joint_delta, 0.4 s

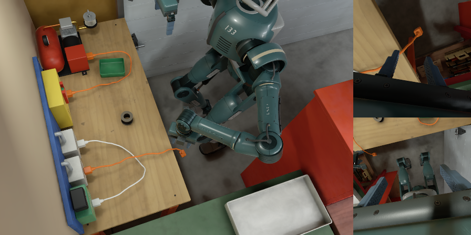R joints 140 19 -99 91 -43 97 -108, 351 -34 1180, 0 0 -100, 0 -100 0, 110. L joints 99 69 -117 120 -99 73 -75, 370 306 814, 0 4 -100, -79 61 2, 52. Torso joints 331. Base. Camera 684 731 2099, -24 -38 -90, -93 35 10

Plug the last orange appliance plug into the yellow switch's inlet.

L469520464587355490442500 B500500500
